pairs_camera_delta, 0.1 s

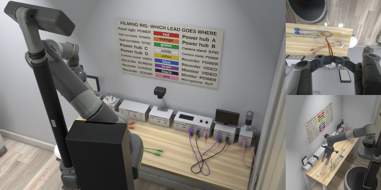R -346 -9 1685, 6 74 67, -93 -20 30, 0, tips 0 -13 158, 30 101 174, 0 7 161, -30 94 176. Base. Camera 1312, -6 -81 -59

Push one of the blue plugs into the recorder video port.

position x=+8 y=-17 z=-16 rotation rx=+0.0 ry=+0.8 rz=+0.5 thumb thumb_x=+0 thumb_y=+4 thumb_z=-2 index index_x=+0 index_y=+6 index_z=-5 middle middle_x=+0 middle_y=-7 middle_z=-4 ring ring_x=+0 ring_y=+0 ring_z=+0
